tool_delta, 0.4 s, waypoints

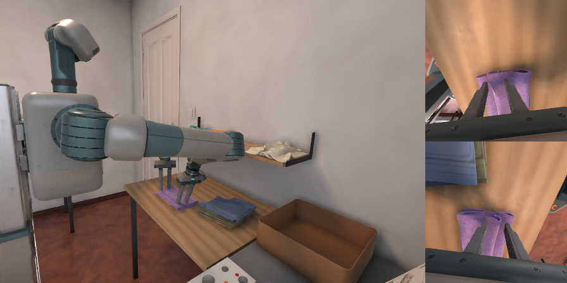R -139 523 1029, -27 96 12, -76 -13 -63, 41. L -269 525 1196, 6 95 -29, 76 14 63, 40. Base. Camera 564, 1 19 98, 100 -4 0

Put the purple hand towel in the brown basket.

R500508500500500500530 L500493501499501500530 B500500500
